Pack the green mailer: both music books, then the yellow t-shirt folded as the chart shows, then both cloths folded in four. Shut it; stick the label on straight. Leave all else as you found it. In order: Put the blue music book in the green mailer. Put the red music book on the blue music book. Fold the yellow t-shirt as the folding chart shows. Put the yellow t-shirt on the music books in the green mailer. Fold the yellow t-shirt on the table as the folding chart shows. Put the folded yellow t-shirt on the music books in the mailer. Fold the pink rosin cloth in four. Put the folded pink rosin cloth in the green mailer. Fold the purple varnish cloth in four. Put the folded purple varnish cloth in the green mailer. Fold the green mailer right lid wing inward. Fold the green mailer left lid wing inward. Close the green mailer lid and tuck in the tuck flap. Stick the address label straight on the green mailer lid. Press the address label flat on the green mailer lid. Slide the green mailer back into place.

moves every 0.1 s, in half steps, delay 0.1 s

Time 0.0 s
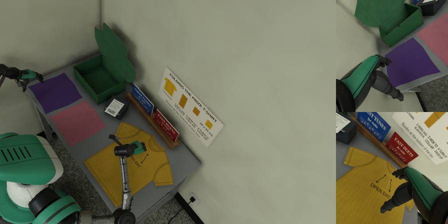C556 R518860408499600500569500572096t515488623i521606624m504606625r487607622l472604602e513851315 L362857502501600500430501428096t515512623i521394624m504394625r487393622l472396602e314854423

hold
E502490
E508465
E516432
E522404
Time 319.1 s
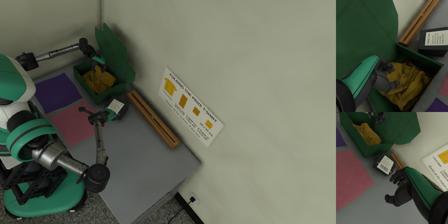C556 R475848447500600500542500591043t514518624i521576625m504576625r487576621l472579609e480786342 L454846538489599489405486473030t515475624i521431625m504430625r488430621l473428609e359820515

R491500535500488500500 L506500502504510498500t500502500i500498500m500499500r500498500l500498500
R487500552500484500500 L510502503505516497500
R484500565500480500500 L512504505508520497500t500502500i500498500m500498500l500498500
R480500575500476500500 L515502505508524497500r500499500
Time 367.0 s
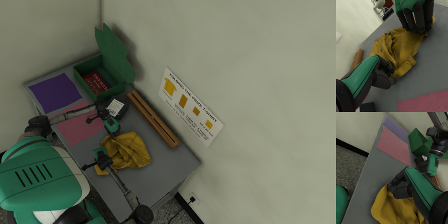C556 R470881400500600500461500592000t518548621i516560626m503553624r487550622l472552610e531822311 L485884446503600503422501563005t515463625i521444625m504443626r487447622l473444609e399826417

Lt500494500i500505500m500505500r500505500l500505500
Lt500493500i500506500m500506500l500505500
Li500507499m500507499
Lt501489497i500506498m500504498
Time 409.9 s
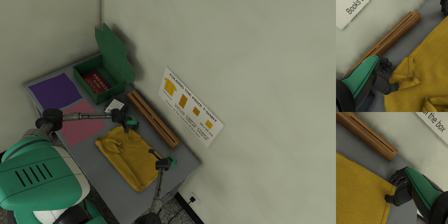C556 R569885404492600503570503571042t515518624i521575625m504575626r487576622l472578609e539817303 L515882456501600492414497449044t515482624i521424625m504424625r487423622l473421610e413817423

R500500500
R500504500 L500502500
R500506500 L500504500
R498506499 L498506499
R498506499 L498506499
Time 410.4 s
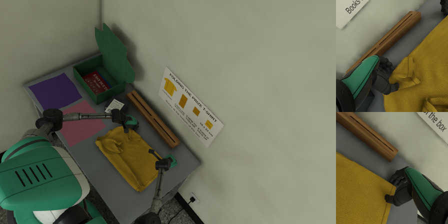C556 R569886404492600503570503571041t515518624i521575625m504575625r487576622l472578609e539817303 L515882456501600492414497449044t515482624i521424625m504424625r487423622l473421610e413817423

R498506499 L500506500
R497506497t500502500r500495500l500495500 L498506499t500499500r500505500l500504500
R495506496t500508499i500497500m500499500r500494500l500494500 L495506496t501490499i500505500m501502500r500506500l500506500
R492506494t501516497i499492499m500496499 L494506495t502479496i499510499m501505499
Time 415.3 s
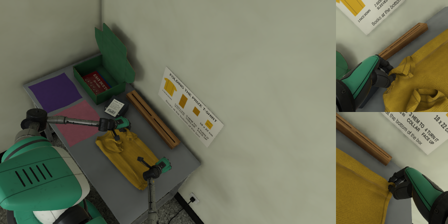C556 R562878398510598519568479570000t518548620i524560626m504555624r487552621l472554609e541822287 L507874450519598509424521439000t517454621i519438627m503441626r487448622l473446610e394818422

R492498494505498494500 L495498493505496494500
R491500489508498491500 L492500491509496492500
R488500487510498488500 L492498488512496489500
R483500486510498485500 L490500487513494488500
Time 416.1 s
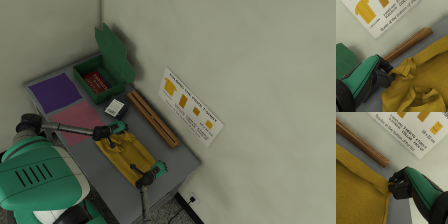C556 R557878394527591532561458567000t518549620i524560626m504555624r487552621l472554609e538827278 L503873446532591526434542438000t516454621i519438627m503441626r487448622l473446610e387823416

R483514483513502482500 L481514479519490487500e482524472
R485516484513502482500 L481518479519492487500
R486518488514500483500 L483520483517492486500
R489518491514500486500 L485520487513494488500
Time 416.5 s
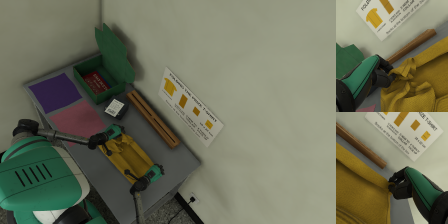C556 R555880391538583540556444561000t518549620i524560626m504555624r487552621l472554609e534831274 L500876443539583540442556440000t516453621i519438627m503441626r487448622l473446610e384829409

R491518492512500489500 L488518490512496489500
hold
R497504497503500497500
R500500500
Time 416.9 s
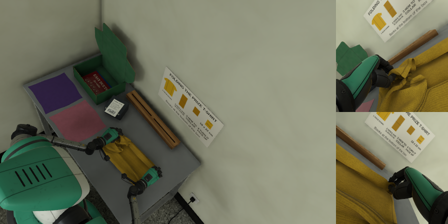C556 R554882390543578545553438558000t518549620i524560626m504555624r487552621l472554609e531834273 L499878441542579545446561442000t516453621i519438627m503441626r487448622l473446610e383831406

hold
hold
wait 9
R507498495 L505500497
R515496492 L512498492
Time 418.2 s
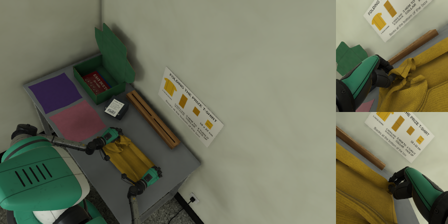C556 R554883390543579545553438558000t518549620i524560626m504555624r487552621l472554609e531833273 L499878441542579545446561442000t516453621i519438627m503441626r487448622l473446610e383831406

R522496487 L519496487
R526496485 L526494485
R528494482 L529494485
R531494482 L530494483
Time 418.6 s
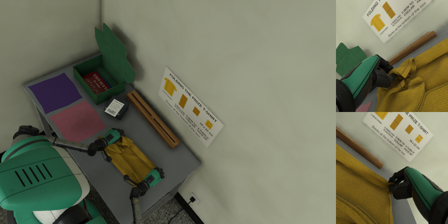C556 R558882387543579545553438558000t518549620i524560626m504555624r487552621l472554609e533832270 L503878439542579545446561442000t516453621i519438627m503441626r487448622l473446610e387834405

R530494486 L529496485
R530496489 L529496488
R526496494 L526496494
R523498498 L521496500
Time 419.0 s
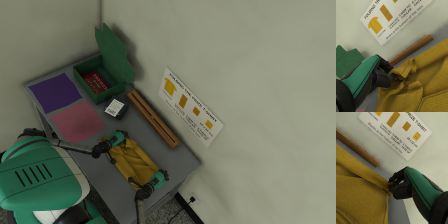C556 R565881384542579545553438558000t518549620i524560626m504555624r487552621l472554609e534830268 L509877436542579545446561442000t516453621i519438627m503441626r487448622l473446610e392837404

R520498507 L519500508
R520500514e509496518 L515502516e518500507
R517502517 L516500519e516498509
R514502514 L513502516
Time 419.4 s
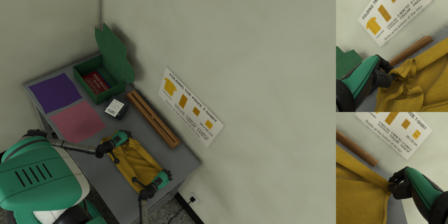C556 R569881386543578545553438558000t518549620i524560626m504555624r487552621l472554609e536829270 L513877438542579545446561442000t516453621i519438627m503441626r487448622l473446610e395837405

R508500509 L508500509
hold
R500498500
L498500499
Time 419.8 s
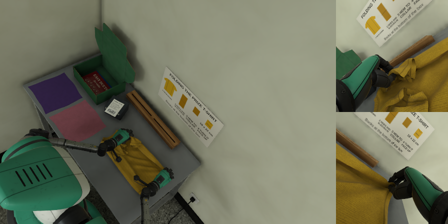C556 R571881388542579545553438558000t518549620i524560626m504555624r487552621l472554609e536829272 L514877440542579545446561442000t516453621i519438627m503441626r487448622l473446610e396837405

hold
hold
R495496496500502500500 L497498497501502498500
R490492494501504498500 L491494495503504497500
R481488492504506495500 L485492495503506497500
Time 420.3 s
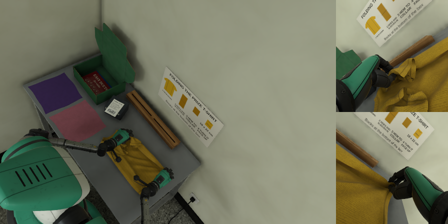C556 R570881388543579545554438557000t518549620i524560626m504555624r487552621l472554609e535829271 L514877440543579545446562443000t517453621i519438627m503441626r487448622l473446610e395837405

R478488489505506494500 L482490493503506497500
R476492488505506494500 L481494492504506495500
R476496485507506495500 L482498490504506495500
R473502482509506492500 L479502490505506494500
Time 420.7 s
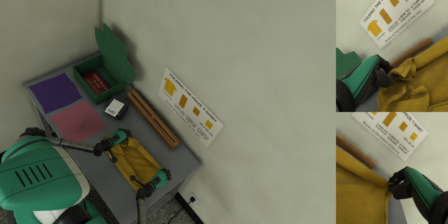C556 R566879385548575545553434553000t518549620i524560626m504555624r487552621l472554609e533831269 L510876438547576545445565447000t517453621i519438627m503441626r487448622l473446610e390835405

R473506479509506489500 L478506489506506492500
R474512481509504489500 L481510489508504491500
R479514482509504489500 L483510489506502492500
R483516483509502489500 L486514488506502492500
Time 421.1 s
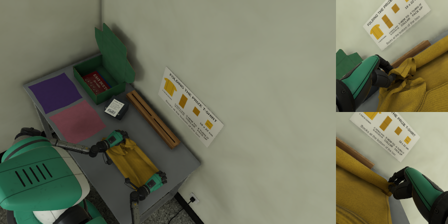C556 R560880381555568549550426545000t518549620i524560626m504555624r487552621l472554609e529835267 L506877436553571547447570452000t517453621i519438627m503441626r487448622l473446610e386835403

R483518486508502491500 L488514492507502495500
R486516488506502492500 L491514492504502495500
R489514491505500494500 L494508495504502495500
R494506495 L495506496
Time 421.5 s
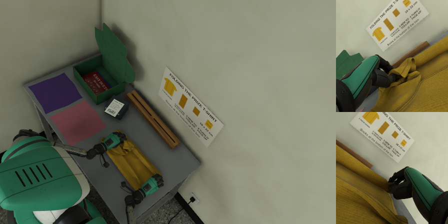C556 R558883378559563551547422541000t518549620i524560626m504555624r487552621l472554609e527837266 L505879434556568548449574455000t517453621i519438627m503441626r487448622l473446610e385836401

R498502499501500498500
R500500500
hold
hold
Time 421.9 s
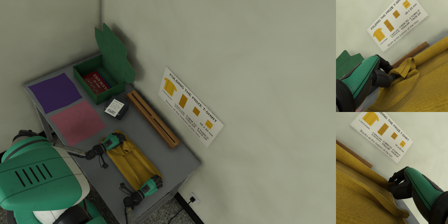C556 R557884378560561552546421541000t518549620i524560626m504555624r487552621l472554609e527837266 L504880434556567549449574456000t517453621i519438627m503441626r487448622l473446610e384836401

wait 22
R502498501499500502500t501517491i496480492m501494498 L502498501t502480489i501522491
R503494503t500506497i496487495m500498499r500503500l500504500 L503496503499500502500t500491496i501515495m501506497r500497500l500497500
R505492504497500503500t498490503i497497499m500504501r500508500l500508500 L503494503497500503500t498508502i501505498m501499499r500493500l501495500
R505490504496500505500t498485504i497499499m500505501l500506500 L503492503497500503500t496512504i499503499r500492500l499492500
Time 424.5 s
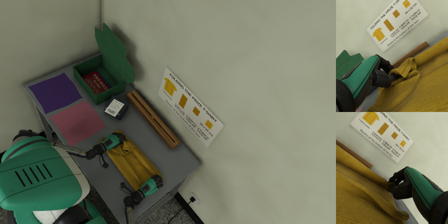C556 R558883379559563551547422542000t517547620i522560626m504555624r487555621l472557609e527837266 L505879434556568548449573456000t518455621i522438627m504442625r487445622l473444610e385836402

R505490504495500506500t498479504i498505499m500511501r501509500l500508500 L503492503496500505500t496519504i499497499m500492500r500493499l500493499
R503492503495500506500t499488503i499503500m500504501r500503500l500503500e511490499 L503492503496500505500t497512502i499498499m500497500r500496500l499495500
R504496501494500508500t499491501i500507500m500506500r500506500l500507500 L503494503495500506500t499510500i500494499m500494500r500493500l500492500
R502496501491500511500t500498500i500503500m500502500l500504500 L502494501492500509500t500500499i500499500m501500500r500497500l500497500
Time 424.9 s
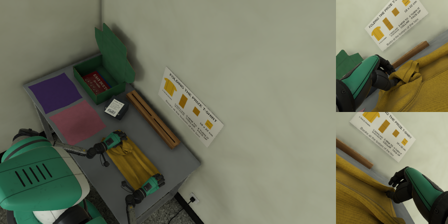C556 R559882379556567548550426545019t515529625i521563625m504564625r487563621l472564609e529835266 L505878435553571546446570453020t514472625i521437625m504437625r487438622l472436609e385835403

R500496500487502515500t500498500i500504500m500503500r500505500l500505500 L502494501488500514500t501502499i500495500m500496500r500494500l500494500
R499496502483502520500t500499500 L500492500484500518500t501501500r500497500l500497500
R500498500479500524500t500498500i500502500m500502500r500502500l500503500 L499494502482500521500t501504500i500495500m500495500r500495500l500495500
R500496500478500526500t500498500i500502500m500502500r500502500 L500494500481500523500m500497500
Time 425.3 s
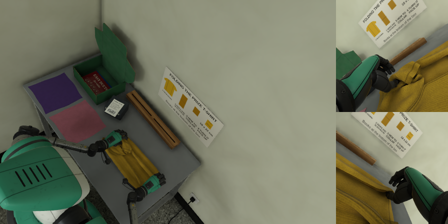C556 R558882379544581538561442554025t515527625i521567625m504567625r487568621l472570609e531833265 L505877435542583537437556446028t515475624i521432625m504432625r487431622l473429609e385832407

R497496500478500526500t500498500m500502500l500502500 L500494500481498523500t500503500i500497500m500497500r500497500l500497500e514474533
R497496500478500526500t500498500i500502500m500502500r500502500l500502500 L500494497481500523500t500503500i500498500m500498500r500497500l500497500
R497498497478500526500 L498496499481500523500m500498500
R495498496479500524500e522478514 L497498497482500521500
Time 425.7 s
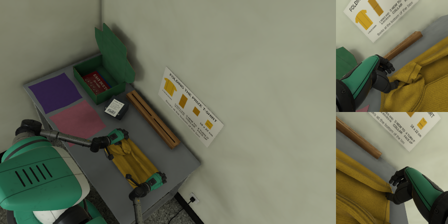C556 R557882378531592526569460560029t515525625i521569625m504569625r487570621l472572609e535830267 L504877434530592526431540440033t515477624i521429625m504429625r487428622l473426609e388827413

R493500496478500526500 L494498495482500521500
R491502495475500526500 L492496491481502523500
R490500494477498527500 L489496488481504523500
R489502491478496526500 L488498487482504521500
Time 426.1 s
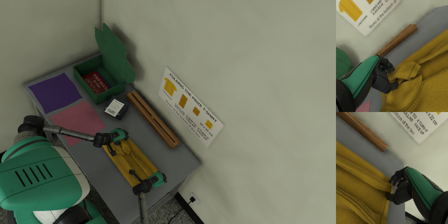C556 R554882376511599508574486566030t515524625i521570625m504569625r487570621l472572609e538826271 L502877431513598511424517437034t515478624i521429625m504429625r487428622l473426609e391824417

R488502490479496524500 L486498486483506520500
R485500490482496521500 L487498484484506518500
R483500489486496517500 L487498484489506517500
R485498487490494512500t500499500 L489496485491508513500i500499500
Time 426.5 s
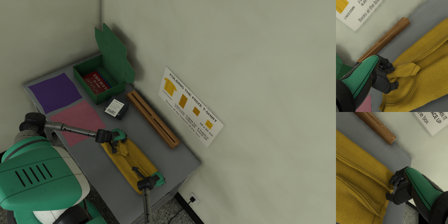C556 R551883374498600497572503569030t515524625i521570625m504569625r487570621l472572609e540824273 L499877428503600502421503439034t515478624i521429625m504429625r487428622l473426609e393822419

R486490483492490509500 L492488485494512510500
R487480478492486506500i500501500m500501500r500501500l500501500 L495478485496516507500
R487470476493480505500 L496466483495520506500
R488462474496476505500t500499500m500501500l500501500 L496458480495522506500m500499500
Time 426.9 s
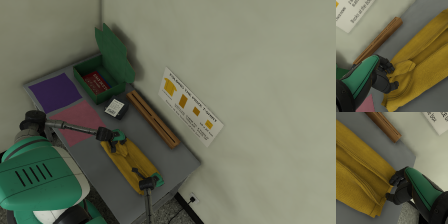C556 R548879369494599491565511575031t515524625i521570625m504570625r487571621l472573609e542821270 L497873425496600498415496448035t515478624i521428625m504429625r487428622l473426609e393819421

R490456475497474503500m500501500e517466470 L497454482496522505500
R491458477496476502500i500501500m500501500r500501500l500501500 L500456482498522506500
R493466481496480502500 L502462486497518503500
R496476486497486503500 L501472490497512503500
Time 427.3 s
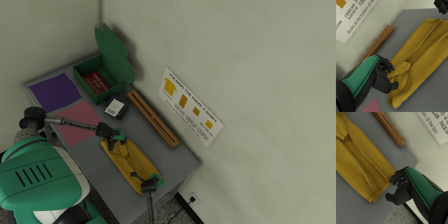C556 R546871365494599488551513585033t514523624i521571625m504571625r487572621l472573609e545815264 L497864421493600497408492462035t515478624i521428625m504428625r487428622l473426609e393815423

R499486492499492502500 L498486496499506502500e500488506
hold
hold
hold
